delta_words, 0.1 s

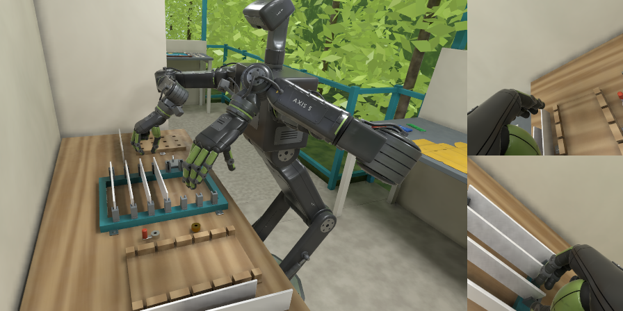R -274 459 958, -4 100 1, -91 -3 -40, 23, tips 15 28 125, 24 65 125, 6 66 126, -10 40 66, -21 39 60. L -30 327 588, 0 100 0, 80 0 60, 96, tips 15 12 123, 21 -106 124, 4 -106 125, -13 -107 122, -28 -104 102. Base. Camera 1434, 3 43 90, 100 -7 0

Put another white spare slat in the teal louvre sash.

R left 31 up 1 away 43 tipaway 0t500500500i500500500m500501499r500500500l500500499 L right 0 tipaway 0
